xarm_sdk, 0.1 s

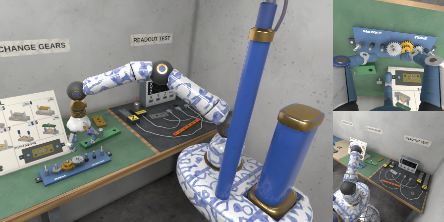R 466 452 101, 5 3 -100, 39 92 5, 55, tips 0 -35 137, 31 18 137, -31 18 137. Base. Camera -373 702 704, 68 -58 -45, -62 -78 7
arm.set_servo_cartesian([466.3, 451.8, 101.1, 177.0, 1.9, 156.8])
arm.set_gripper_position(330)
arm.move_thumb(0.0, -35.1, 136.7)
arm.move_index(31.3, 18.0, 136.9)
arm.move_middle(-30.9, 17.6, 137.1)
base.move(0.0, 0.0, 0.0)

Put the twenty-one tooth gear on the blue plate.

arm.set_servo_cartesian([479.2, 396.4, 122.6, 171.6, 5.8, 155.9])
arm.set_gripper_position(331)
arm.move_thumb(0.0, -35.9, 137.0)
arm.move_index(31.4, 18.1, 137.2)
arm.move_middle(-31.3, 18.1, 137.6)
base.move(0.0, -0.1, 0.0)
